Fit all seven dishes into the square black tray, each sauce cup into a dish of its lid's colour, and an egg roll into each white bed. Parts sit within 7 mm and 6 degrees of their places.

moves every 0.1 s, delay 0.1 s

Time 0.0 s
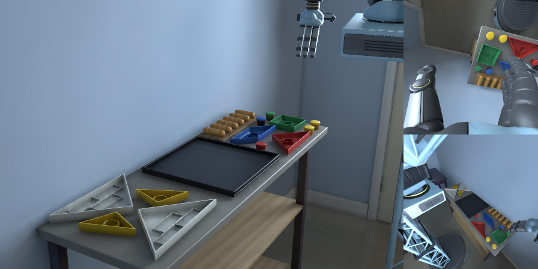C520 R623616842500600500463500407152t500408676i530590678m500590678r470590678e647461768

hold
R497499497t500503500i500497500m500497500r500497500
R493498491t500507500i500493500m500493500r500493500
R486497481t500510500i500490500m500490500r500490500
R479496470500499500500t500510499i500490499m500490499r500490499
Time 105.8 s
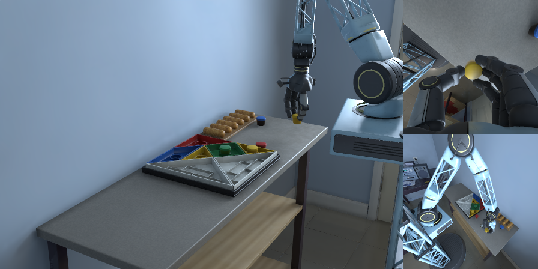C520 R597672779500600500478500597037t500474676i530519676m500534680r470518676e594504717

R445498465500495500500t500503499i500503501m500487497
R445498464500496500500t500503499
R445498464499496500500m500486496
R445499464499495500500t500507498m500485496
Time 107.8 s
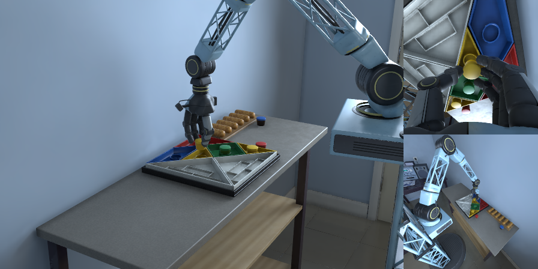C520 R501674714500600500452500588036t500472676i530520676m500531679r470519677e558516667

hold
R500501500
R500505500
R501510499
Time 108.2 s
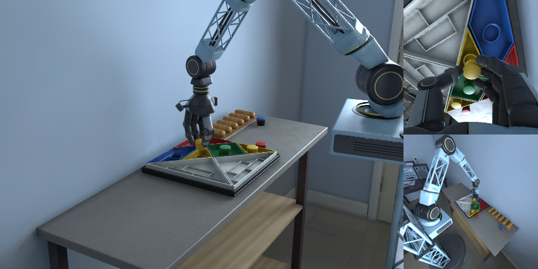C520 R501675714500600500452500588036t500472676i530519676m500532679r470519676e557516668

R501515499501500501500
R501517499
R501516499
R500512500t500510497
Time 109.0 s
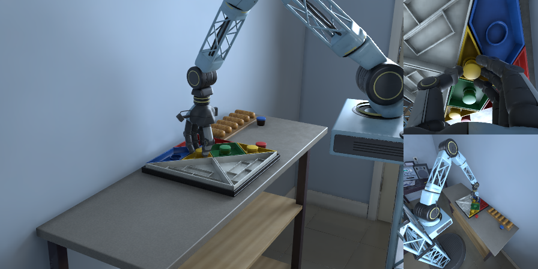C520 R501684714499600501452499588038t500471676i530519676m500533679r470519676e553521670

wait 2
Rt500505499m500492498
Rt500499500m500499500
Ri500501500m500501500r500501500
Rt500499500
Rt500499500i500502500m500501500r500502500
Rt500499500i500502500r500502500
Rt500495499i500506500m500504499r500506500
Rt500492500i500511501r500511501
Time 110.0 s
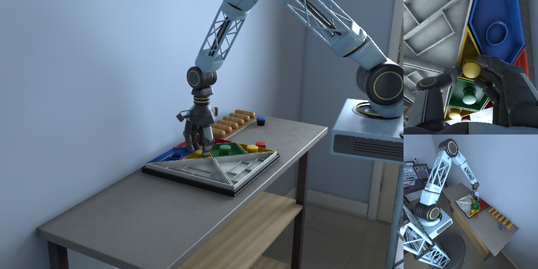C520 R501684714499600501452499588042t500469676i530522676m500534679r470521676e553521670

Rt500494500i500510501m500502499r500511501
Rt500497500i500508501m500499499r500508501
Ri500504501m500497500r500505501
Rm500497500
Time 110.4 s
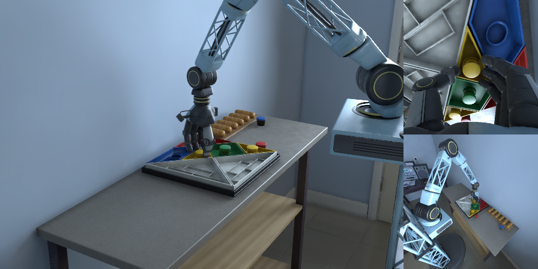C520 R501684714499600501452499588048t500464676i530532677m500536678r470532678e553521670

R500498500t500501500
R500495500
R504490502
R511485505500499500500
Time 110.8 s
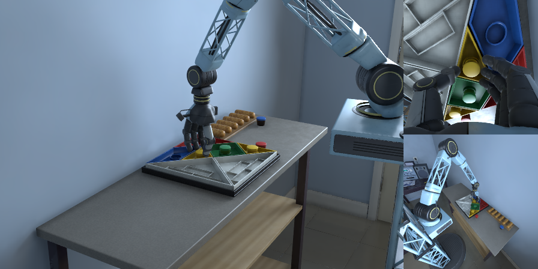C520 R502682714499600501452499588046t500464676i530533678m500534678r470533678e555519669

R521482510500498500500
R532482516500497500500e520481506
R542485522500497499500e523480512
R550489525500496499500e526480520
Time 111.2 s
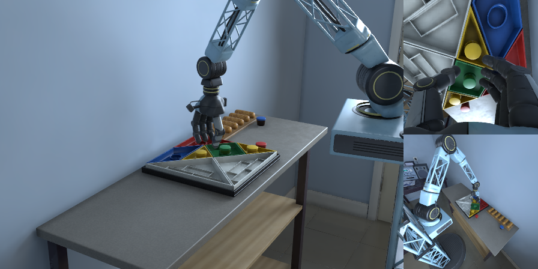C520 R515675721499600501449498586046t500464676i530533678m500534678r470533678e563511673

R555493527499495499500e526482525
R556497527499495499500
R555501527500496499500
R555505528500496499500
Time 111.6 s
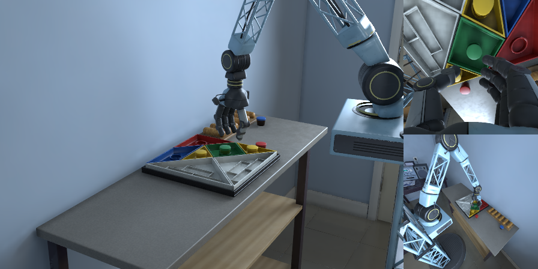C520 R538673733499600501443499582046t500465676i530533678m500534678r470533678e574505685

R552508526499496499500
R545509522499496499500
R535507516
R523505511501499500500
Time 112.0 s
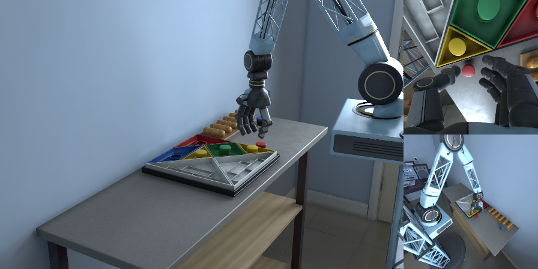C520 R557677742500600500438500579046t500465676i530533678m500534678r470533678e581503698

R512503506500499500500
hold
hold
R500500500
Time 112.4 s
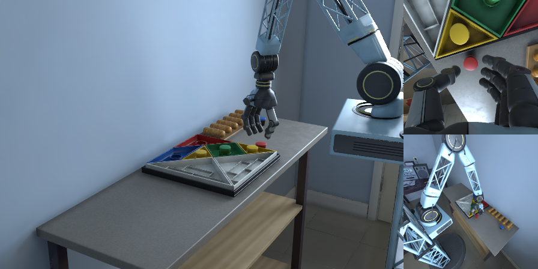C520 R560677744500600499438500578046t500465676i530533678m500534678r470533678e582503701

hold
R501502500t500496500i500504500m500503500r500504500
R501505500
R501511500m500503500
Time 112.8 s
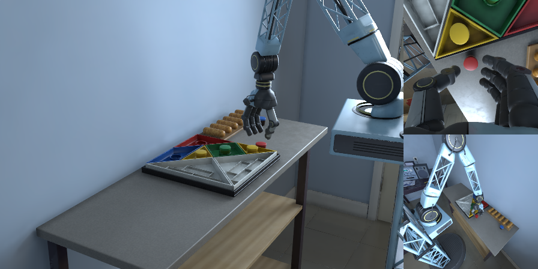C520 R561678744500600500438500578049t500462676i530535678m500535678r470536678e582504702

R500518500
R501521500
R501520500501500500500
R501515500
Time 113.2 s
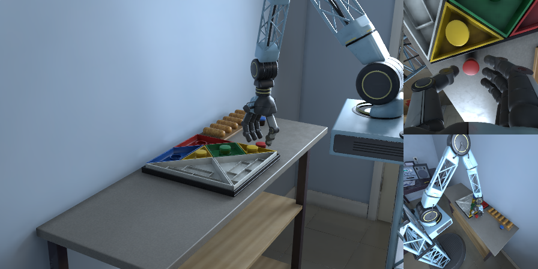C520 R561687744500600500438500578052t500461676i530537678m500537678r470537678e578509708

R500509499
R500504500
hold
R500500500
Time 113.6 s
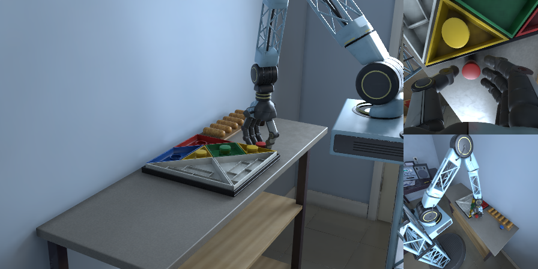C520 R561689744500600500438500578052t500461676i530537678m500537678r470537678e577511710

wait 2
Rt500503500i500497500m500496500r500497500
Rt500507500i500493500m500493500r500493500
Rt500510500i500490500m500490500r500490500
Rt500504500i500498500m500499500r500498500
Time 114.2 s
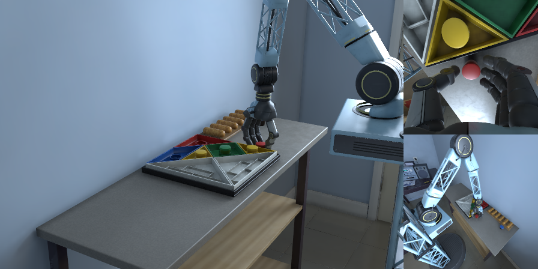C520 R561689744500600500438500578041t500466676i530531678m500531678r470531678e577511710

Rt500507498i500497499m500496499r500496499
Rt500516495i500493498m500491497r500493498
Rt500525490i500487496m500484495r500487496
Rt500524491i500488497m500483495r500489497
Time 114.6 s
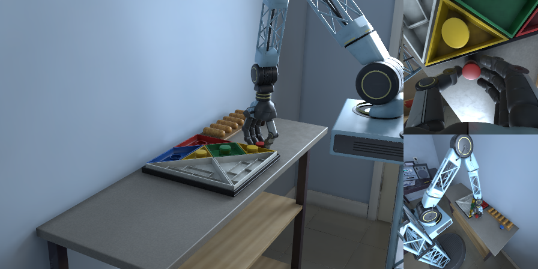C520 R561689744500600500438500578036t500473674i530524676m500533678r470524676e577511710

R500498500t500522492i500490498m500477494r500491498
R500495500t500518494m500473493r500494499
R500489500t500517494i500496499m500470492
R500483500t500517494m500468491r500497500
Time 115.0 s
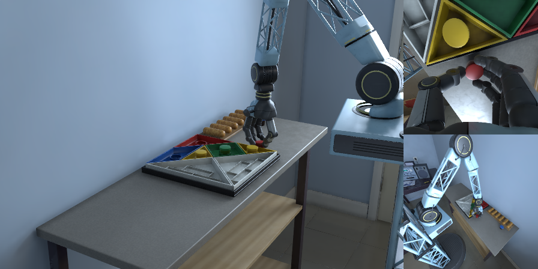C520 R561687744500600500438500578035t500477673i530515674m500536679r470514674e578509708

R498477500t500516495i500499500m500470492r500499500
R495474501t500514496i500500501m500476495r500501501
R486475502500498500500t500513496i500502501m500478495r500502501
R474479504500495499500t500510497i500503501m500479495r500503501
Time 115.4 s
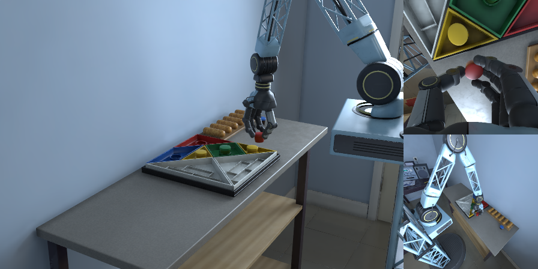C520 R558676744499600500437499578036t500477674i530514675m500536680r470514675e582503700

R461484506500493499500t500507498i500504501m500480495r500504501
R450490507500492500500t500504499i500505502m500481496r500505502e480509488
R444495509500491500500t500503499m500482496
R441499509500490500500i500503501m500484496r500503501
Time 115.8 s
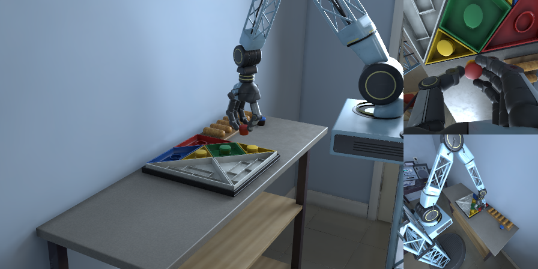C520 R538671747500600500428500570037t500474675i530519676m500534680r470519676e575506694

R440501509500490500500t500505499m500484496
R441503508500490501500m500483495
R445505507500490501500t500508498m500482495
R452506507500492501500t500510497i500499500
